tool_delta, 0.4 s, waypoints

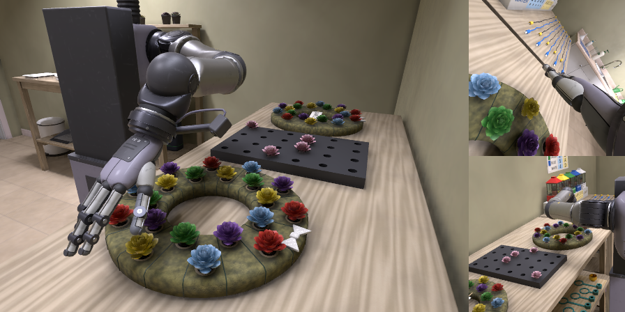R -127 229 313, 0 100 0, -54 0 -84, 31, tips 60 77 68, 23 117 86, 4 123 91, -14 101 97. Base. Camera 1177, 0 39 92, 100 -1 0

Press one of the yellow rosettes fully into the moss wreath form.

R500500501500499500469t485491505i491457520m499444508r502479499 B500500500
